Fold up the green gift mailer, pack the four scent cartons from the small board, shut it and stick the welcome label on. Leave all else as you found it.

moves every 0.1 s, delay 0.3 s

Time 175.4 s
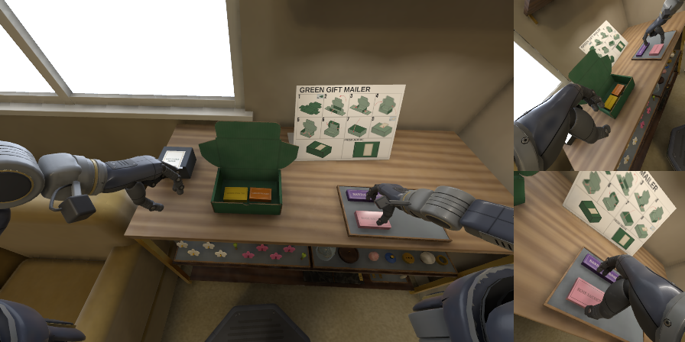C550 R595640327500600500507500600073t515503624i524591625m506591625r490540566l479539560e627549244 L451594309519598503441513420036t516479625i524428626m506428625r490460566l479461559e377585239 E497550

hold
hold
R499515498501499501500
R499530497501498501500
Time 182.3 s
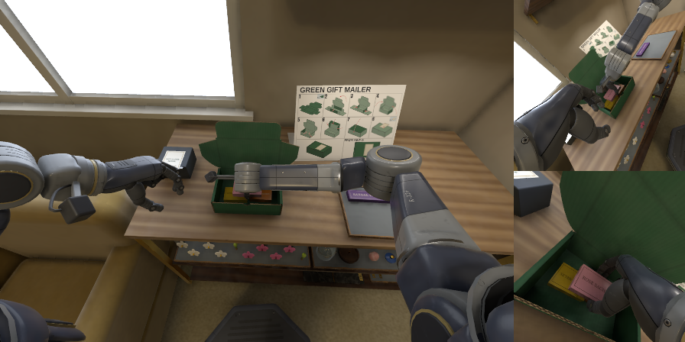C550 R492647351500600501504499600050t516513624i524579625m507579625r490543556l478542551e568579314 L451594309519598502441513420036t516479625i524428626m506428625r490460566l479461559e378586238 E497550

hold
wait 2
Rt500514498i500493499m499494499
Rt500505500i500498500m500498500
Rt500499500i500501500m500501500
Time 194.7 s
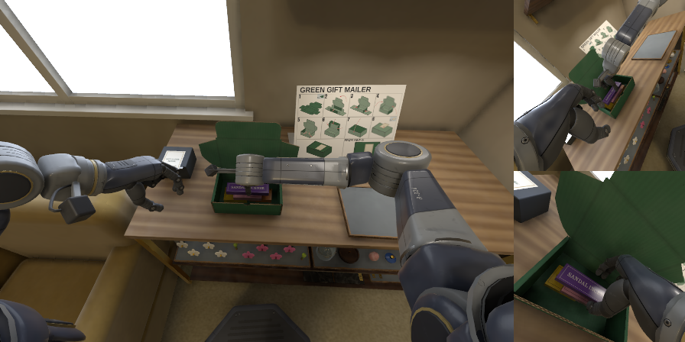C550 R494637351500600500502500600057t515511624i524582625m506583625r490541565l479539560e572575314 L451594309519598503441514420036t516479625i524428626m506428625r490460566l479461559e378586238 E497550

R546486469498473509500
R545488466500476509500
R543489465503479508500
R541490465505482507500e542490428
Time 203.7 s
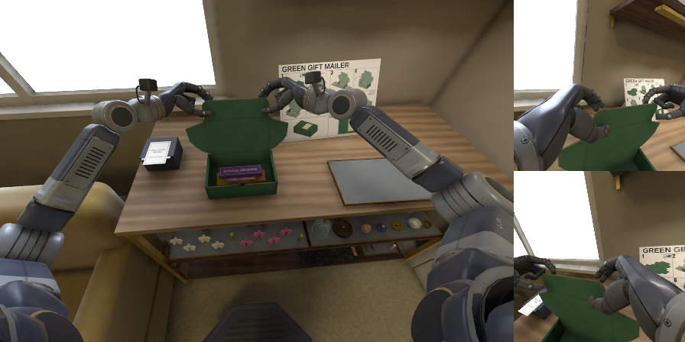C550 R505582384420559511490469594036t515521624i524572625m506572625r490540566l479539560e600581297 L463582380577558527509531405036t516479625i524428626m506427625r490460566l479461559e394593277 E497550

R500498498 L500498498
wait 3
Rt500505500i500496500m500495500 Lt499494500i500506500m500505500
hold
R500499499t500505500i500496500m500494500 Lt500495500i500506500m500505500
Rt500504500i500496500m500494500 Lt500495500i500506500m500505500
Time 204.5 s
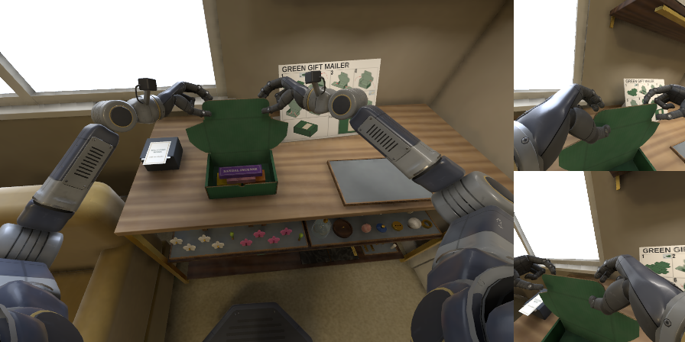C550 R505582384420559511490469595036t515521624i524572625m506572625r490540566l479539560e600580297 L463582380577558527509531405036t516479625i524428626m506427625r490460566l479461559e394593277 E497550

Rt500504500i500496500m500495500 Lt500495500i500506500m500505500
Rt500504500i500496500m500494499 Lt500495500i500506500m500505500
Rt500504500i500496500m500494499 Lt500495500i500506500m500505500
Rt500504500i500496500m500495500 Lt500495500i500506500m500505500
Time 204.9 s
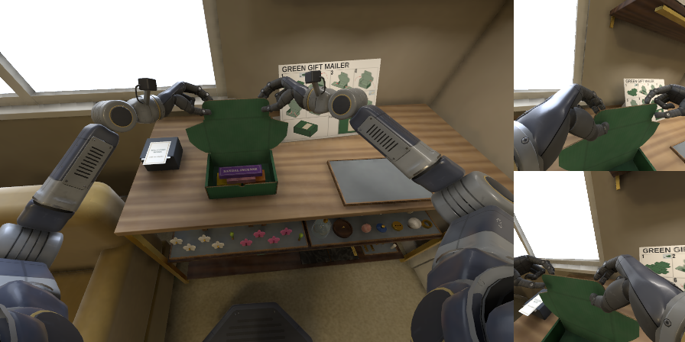C550 R505582384420559511490469595024t515527624i524567625m506565626r490540566l479539560e600580297 L463582380577558527509531405023t515473625i524436626m506434625r490460566l479461559e394593277 E497550

Rt500504500i500496500m500496500 Lt500495500i500506500m500505500
Rt500504500i500496500m500496500 Lt500495500i500506500m500505500
Rt500504500i500496500m500495500 Lt500495500i500505499m500505500
Rt500504500i500496500m500496500 Lt500500499i500502499m500505500
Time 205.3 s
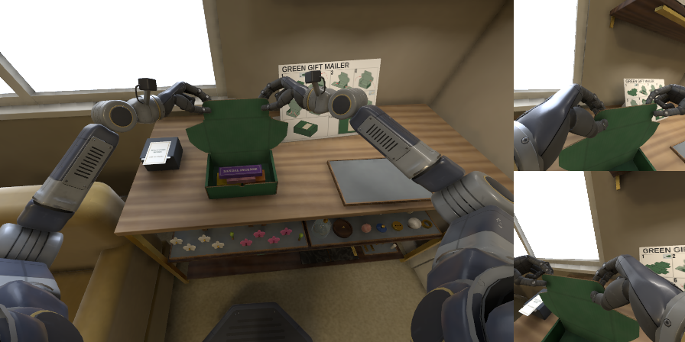C550 R505582384420559511490469595013t515532624i524562625m506558625r490540566l479539560e600580297 L463582380577558527509531405009t515466625i524443626m506440625r490460566l479461559e394593277 E497550

Rt500504500i500496500m500496500 Lt500497499i499504499m500501500
Rt500499500i500496500 Lt500490497i498508498m500502499r500500499l500500499
Rt500499500i500495500 Lt501484495i497511496m500504497r500500497l500500497
Rt500505498i500499499m500499499 Lt502480493i497513495m499506496
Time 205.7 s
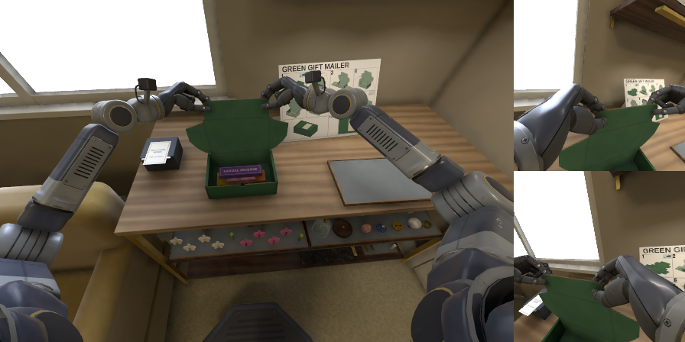C550 R505582384420559511490469595005t515536624i524558625m506553625r490540566l479539560e600580297 L463582380577558527509531405003t515464625i524446627m506446625r490460566l479461559e394593277 E497550

Rt501513496i499497498m500496497r500501498l500500498 Lr500500497l501500497
Rt502519493i498495497m499493496r500500497l501500497 Lr500500497l501499498
Rt502518494i498494498r500500497 Lm500503499l501499498
Rr500500497l501501497 Lr500500497l500500498
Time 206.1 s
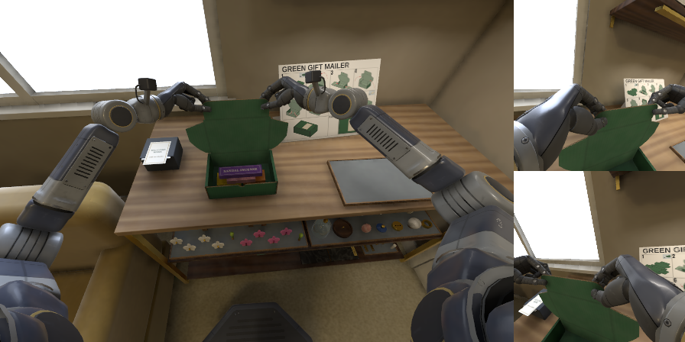C550 R505582384420559511490469595002t515536625i524554626m506551625r490540566l479539560e600580297 L463582380577558527509531405000t515462625i524447626m506450623r490460564l479461557e394593277 E497550

Rt501516494i499493497r500500497
Rm500492496r500500497l500500498 Lt501482493i495513495r500500497l500500498
Rr500500497l500500498
hold
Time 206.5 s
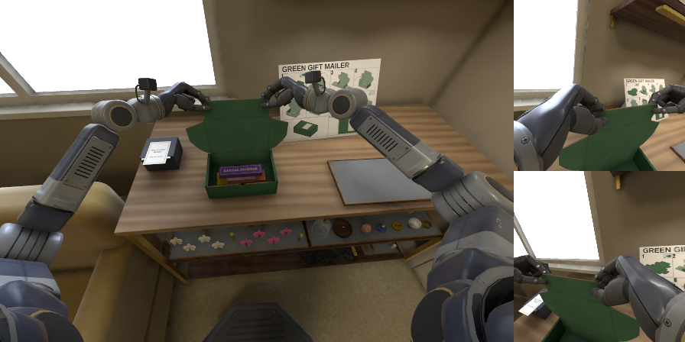C550 R505582384420559511490469595000t515539624i523555625m505551625r490540562l479539556e600580297 L463582380577559527510531405000t516462625i526447626m506450623r491460561l479460554e394593277 E497550

R501499497504500501500r500501497l500501498 L500500497504501499500r499499499l500499499
R501500494511499503500 L500500494512501499500e504517489
R501500492517498505500 L500501492518501499500e507525484
R501501492519498505500r500501499l500501499 L500501492519501499500t501482493r500499499l500499499
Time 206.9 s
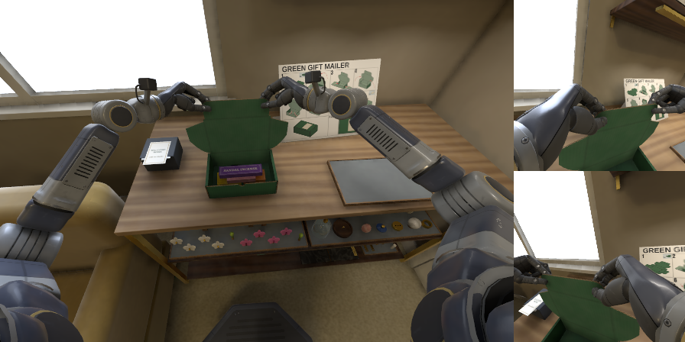C550 R505582384420559511490469595000t515539624i524554625m506550625r490540559l479540554e600580297 L463582380577558527509531405000t515462624i524447626m506450624r491460558l479460552e394593277 E497550

R501502492518498504500 L501502492518502499500
R501502490517498503500 L501503490517503500500
R501503489516497502500r500501499 L501504489517503502500t500482493r500498499
R501504488516497501500 L501505488517503503500
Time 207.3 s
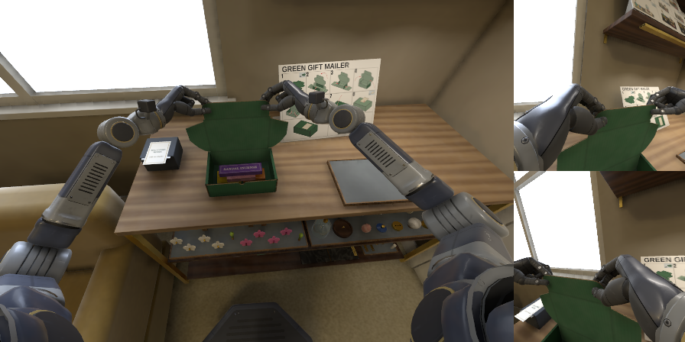C550 R505582382416551521491449585000t516539624i524555625m506550625r490541557l478541552e599593291 L463582378578550537508551414000t516462624i524446627m506450623r490459557l478459552e396602271 E497550

R501506489517497499500 L501506490516503503500
R501508492517497498500 L501509492516503504500
R501510494516496497500t499514494i498490496r499501500 L501512494516503506500
R500512495516496497500 L501513495516504507500t498484494i496516494m500502499
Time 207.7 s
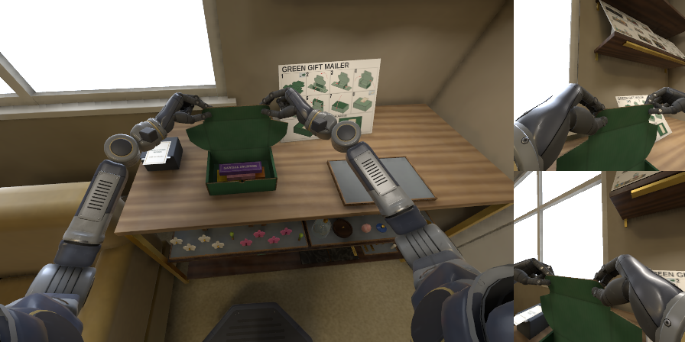C550 R506584378414542529490430570000t516539624i524556625m506550624r490542556l478542551e589610283 L463583374579542546504570429000t516462624i524445627m506450623r490457556l478458551e406615265 E497550

R500514497516496497500 L501514498515504506500
R500515500516495496500 L501516500515505506500
R500515501516495496500 L500516501515505507500m500505497
R500514501516495496500t499515495i498494498e494497508 L500515502515505507500e502497510
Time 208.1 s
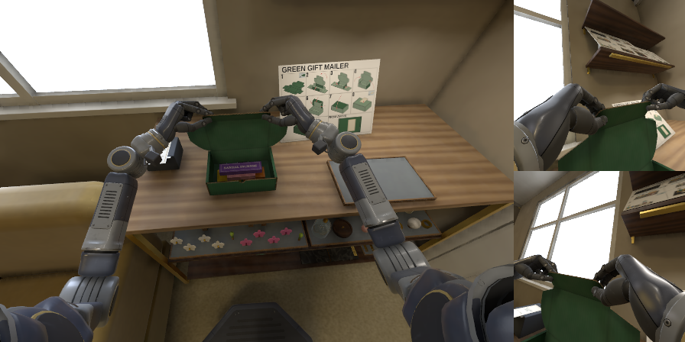C550 R506587376413536535484415550000t517540623i524556625m506551625r490543556l478542551e579619279 L463586371578536551495585448000t517460624i525445627m506449624r490457556l478458551e415622263 E497550

R500513502515495496500 L500514502515505507500
R500513504514495496500i499497499 L500513503514505507500
R500513505514496496500 L499513505513504507500
R499514505513496496500 L499514505512504507500
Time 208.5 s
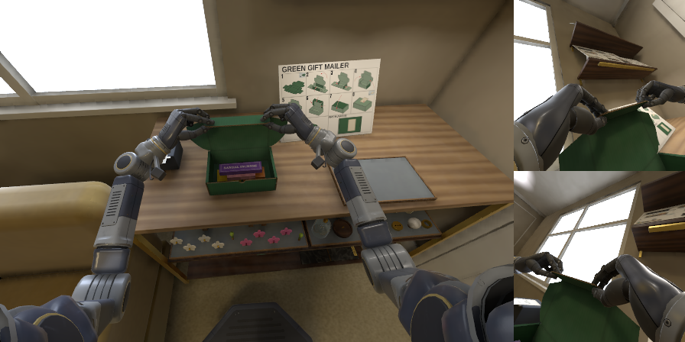C550 R506591375413532537479407530000t515539624i523553624m506552625r489543556l478542551e574621280 L464591371578532554486593466000t515461624i524447626m506448624r490457556l478458551e419623265 E497550

R499515507512496496500 L499515506511504506500i497512495m499507498
R499515509510496496500 L499516509509504505500
R498513508506497496500 L499514508505503504500
R498509505
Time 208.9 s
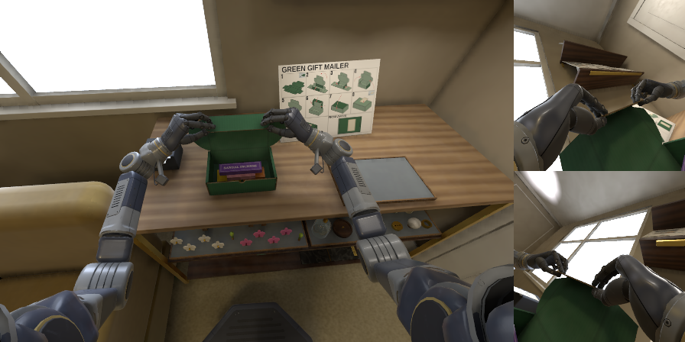C550 R506597377412527539473404504000t515538625i523552624m506554626r489543556l478542551e571618285 L463596373579526556474596491000t514461624i524448626m507445624r490457556l478458551e420621271 E497550

Rt502516494i500498499m499485492 Lt503485494m499512494
hold
hold
R499499496492501499500t501510497i500499500m499489496 L500500496493499500500t502490497i497508497m499508496
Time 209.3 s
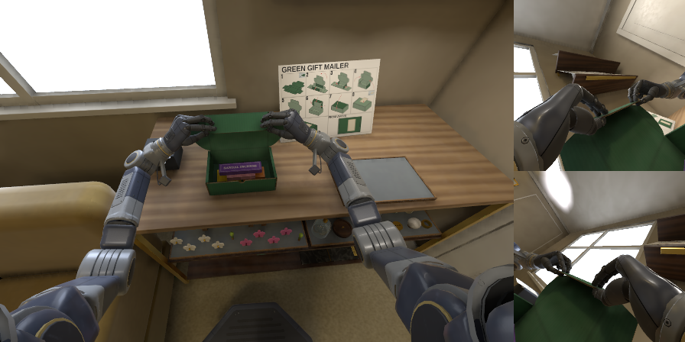C550 R506600380411523539471405491001t513539624i523552624m506557627r489543556l478542551e569615291 L463599376580523556471596502001t513461624i525448626m507442626r490457556l478458551e420618276 E497550

R500493491487503500500t500502499m500497499 L501495491488497498500t500498500i499502500m500502500
R501489487485504501500t500499500i500501500m500501500 L500490487485497496500t500501500i500499500m500499500
R504486487484504502500t500498500i500503500m500503500e511510480 L497487486484496495500t500502500i500498500m500497500
R513485491482505503500t500497500i500504500m500505500e514506482 L488486488483495493500t500503500i500496500m500496500e493506479
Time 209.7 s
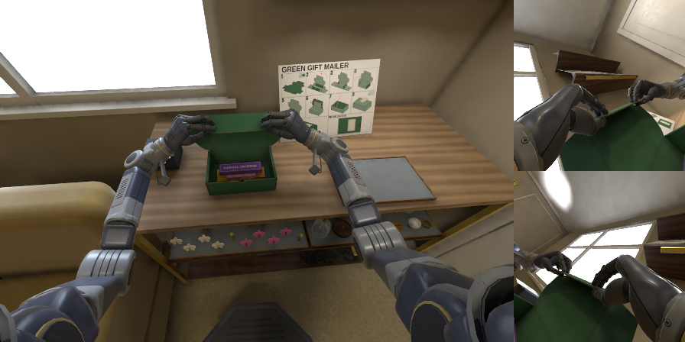C550 R506600380411524539471404492001t514539624i523553624m507558627r489543556l478542551e570616289 L463599376580523555471596501001t513461624i525448626m507442626r490457556l478458551e420618275 E497550

R523486495480506504500t500494500i500506500m500506500r500500501l500500501e515503483 L479487491481494492500t500506500i500494499m500494500r500501501l500500501
R528489498477507504500t501487500i500514501m499512499r500498503l501498503e517502484 L472489493479493492500t501513500i500486499m500488500r500502504l500501504
R530492499475509504500t501486500i500516501m499512499r500499503l500499503e519500484 L470492493477491492500t502515500i498481497m500488499r500501503l500501503
R530498501474513504500t501489500i500511501r500498506l501498505e521499483 L471497495476488491500i498486499m499492500r500501506l501502505
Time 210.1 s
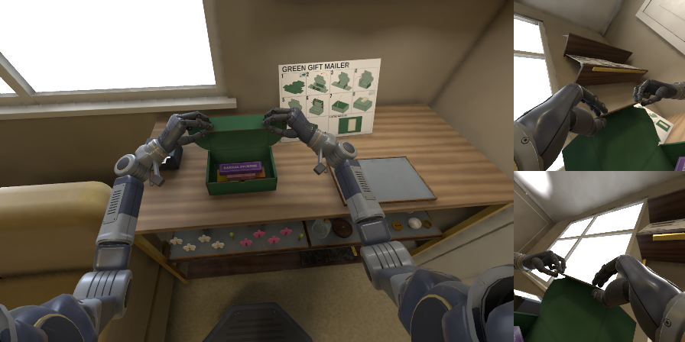C550 R509594375413531538476405520007t513536624i523556624m507560627r489543556l478542551e574621280 L461594370579530554481595475007t513463624i525443627m507439626r490457556l478458551e419623264 E497550

R528503503474515503500t501495500i500505500m500503500r500500504l500500503e524495484 L473502497475485492500i499495500l500500503
R525504503476516503500r500500504l500500503e528490488 L476505499475485493500i500501501l500500503
R522504503477515502500r500500502l500500502e527487493 L477505500477485494500m500501499r500500502l500500502e484493490
R518506505477514502500r500500502e515491500 L481507501478486494500r500500502e492496498
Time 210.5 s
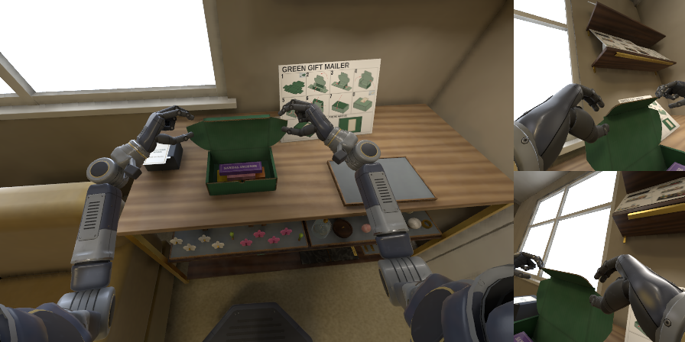C550 R520592374415538537485415551033t514524624i523570625m506572626r490542559l478540554e582621272 L450592368576537554496585447034t514476624i524428625m507427625r490458559l478459554e414623255 E497550

R515507507476514502500l501500501e499497507 L485508504477486494500e494495505
R510509510475515502500r500500501l501500501e494497515 L489509508476485494500r500500502l501500501
R504512513473516502500r500499501 L494511512474485493500r500501501
R499513516472516501500 L498512515472485493500l500501501
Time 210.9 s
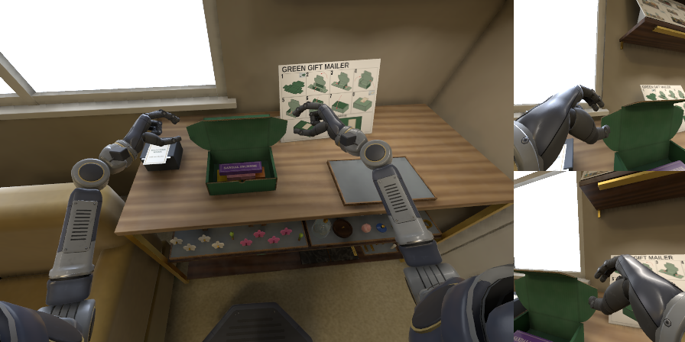C550 R531594377423549540502439579038t515520624i523573625m506574626r490541564l478540558e592617269 L439594368568549555519561423038t515480624i523426625m506427625r490459564l478460558e408621251 E497550

R496513517472516501500 L501513517472484493500
R495511514476514502500 L502511515477486494500
R497505507487508501500 L501505508488492497500
hold
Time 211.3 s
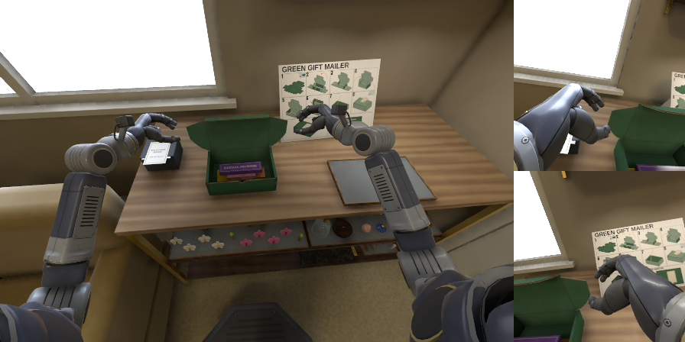C550 R534600382430564533525479594038t515520624i523573625m506574626r490540566l479539559e590614278 L435600373562563546544521412038t515480624i523426625m506427625r490460566l479460559e404616260 E497550

hold
hold
L501500499
hold
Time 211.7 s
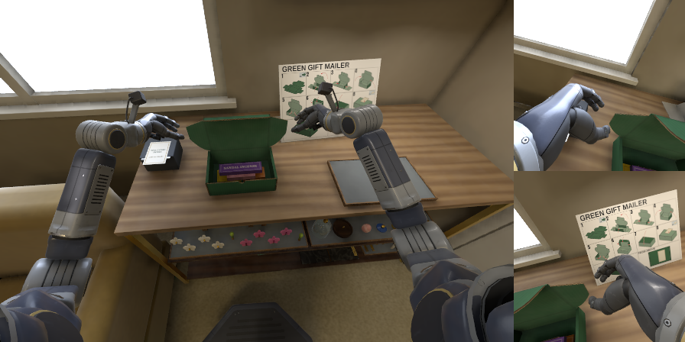C550 R533603386433570527538500593038t515520624i523573625m506574626r490540566l479540559e588608286 L435604376560569540556499417038t515480624i523426625m506427625r490460566l478461560e403611268 E497550

R500501500 L502501499
hold
L501500499
hold
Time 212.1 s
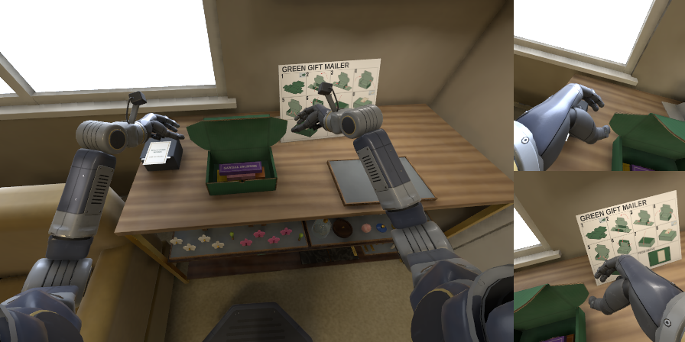C550 R533603386434570527538500593038t515520624i523573625m506574626r490540566l479540559e588608287 L435603376560569540556500417038t515480624i523426625m506427625r490460566l478461560e403611268 E497550

hold
R489499501 L511499502
R477499503e493495511 L521499506
R473500504500499500500 L525499508
R476499504 L523499507e505495512
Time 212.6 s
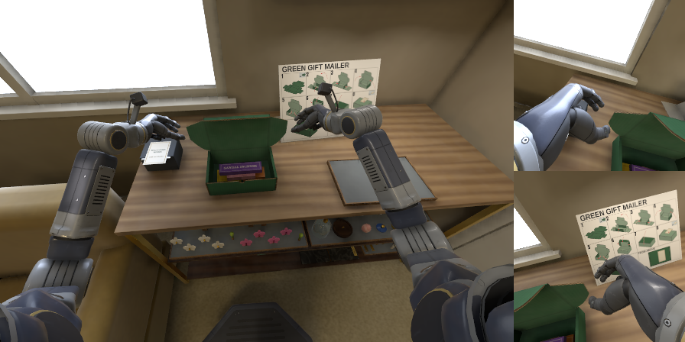C550 R533604386434570527538500593038t515520624i523573625m506574626r490540566l479540559e588608287 L436604376560569540556500417038t515480624i523426625m506427625r490460566l478461560e404611268 E497550

R485499501 L515499503e502496508
R495499499501500500500
L501499498
hold
